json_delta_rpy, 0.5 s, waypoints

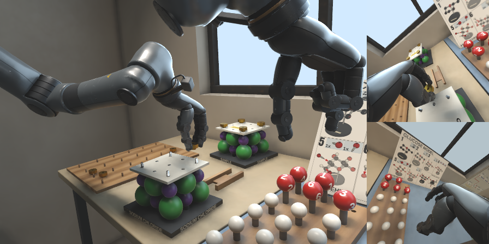R 502 -400 244, 0 0 -100, 92 -40 0, 40, tips 17 8 124, 27 84 125, 6 44 75, -13 40 67. L 551 -79 147, 0 1 -100, -96 -27 0, 19, tips 17 -29 123, 25 -64 125, 6 -64 124, -13 -42 57. Base. Camera 174 -570 329, 57 80 -20, 80 -59 -8

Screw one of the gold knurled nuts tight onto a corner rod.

{"right": {"position": {"x": 0.0, "y": 0.3, "z": 0.4}, "thumb": {"thumb_x": -0.1, "thumb_y": 0.4, "thumb_z": 0.0}, "index": {"index_x": -0.1, "index_y": -0.1, "index_z": -0.2}, "middle": {"middle_x": 0.0, "middle_y": -0.1, "middle_z": 0.2}, "ring": {"ring_x": 0.0, "ring_y": 0.1, "ring_z": 0.2}}, "left": {"position": {"x": -24.1, "y": -37.5, "z": -0.2}, "rotation": {"roll": -0.2, "pitch": 0.0, "yaw": 0.8}, "grip": 0.04, "thumb": {"thumb_x": 0.6, "thumb_y": -9.2, "thumb_z": -2.3}, "index": {"index_x": 0.1, "index_y": 5.2, "index_z": -1.3}, "middle": {"middle_x": 0.0, "middle_y": 5.5, "middle_z": -2.0}, "ring": {"ring_x": 0.2, "ring_y": 0.8, "ring_z": 0.4}}}
